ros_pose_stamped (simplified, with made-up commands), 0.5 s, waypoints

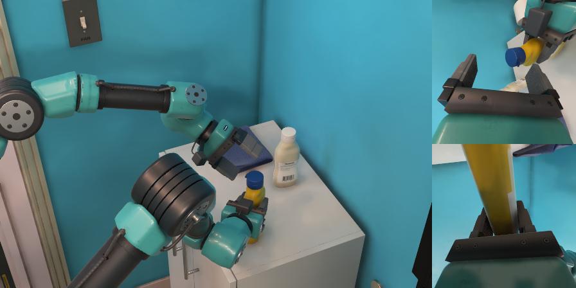R 704 -293 115, 95 21 -21, -22 98 0, 43. L 700 -264 240, 18 -82 -55, -12 53 -84, 94. Camera -256 -881 1261, 62 45 -65, 58 -81 -1
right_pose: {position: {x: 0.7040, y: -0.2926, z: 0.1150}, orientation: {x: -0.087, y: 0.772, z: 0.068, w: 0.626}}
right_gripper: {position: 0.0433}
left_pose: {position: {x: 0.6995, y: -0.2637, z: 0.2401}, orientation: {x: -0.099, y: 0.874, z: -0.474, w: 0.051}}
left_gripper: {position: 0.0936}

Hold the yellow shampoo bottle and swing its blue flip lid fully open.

right_pose: {position: {x: 0.7040, y: -0.2927, z: 0.1115}, orientation: {x: -0.086, y: 0.773, z: 0.069, w: 0.625}}
right_gripper: {position: 0.0350}
left_pose: {position: {x: 0.7039, y: -0.2848, z: 0.2356}, orientation: {x: -0.092, y: 0.874, z: -0.474, w: 0.047}}
